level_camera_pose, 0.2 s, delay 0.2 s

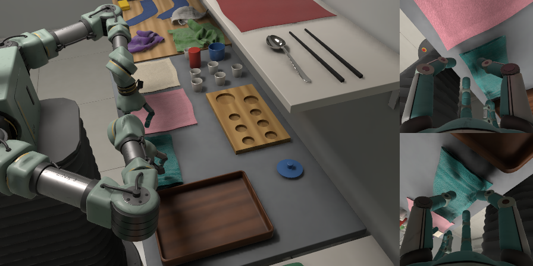R -208 842 824, 9 94 33, -96 17 -23, 44, tips 0 -30 147, 26 15 147, -26 15 146. L -266 821 1013, 4 100 1, 96 -4 26, 45, tips 0 31 146, 26 -15 146, -26 -15 147. Base. Camera 899, -4 65 76, 100 6 0
R448710456509594533404517477044t500500500i500500500m500500500 L433705503504600501596496526045t500500500i500500500m500500500 B500500500

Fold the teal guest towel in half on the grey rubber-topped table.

R448716458508594533404517477044 Lm499500500
